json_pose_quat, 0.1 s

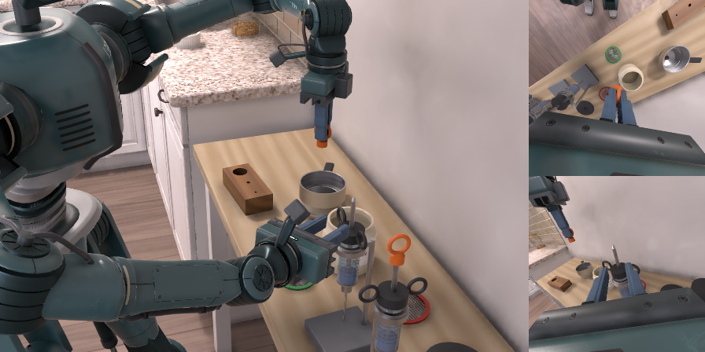R 522 -7 280, 33 93 -15, 94 -34 0, 30. L 451 210 332, 0 0 -100, 13 99 0, 6. Base. Camera 687 -806 847, -28 82 -51, 95 32 0
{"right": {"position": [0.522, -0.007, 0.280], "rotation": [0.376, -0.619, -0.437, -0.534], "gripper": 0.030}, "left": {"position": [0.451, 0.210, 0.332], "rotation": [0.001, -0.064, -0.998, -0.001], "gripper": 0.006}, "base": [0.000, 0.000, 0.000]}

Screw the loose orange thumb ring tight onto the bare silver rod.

{"left": {"position": [0.476, 0.166, 0.354], "rotation": [0.000, -0.085, -0.996, 0.003], "gripper": 0.000}}
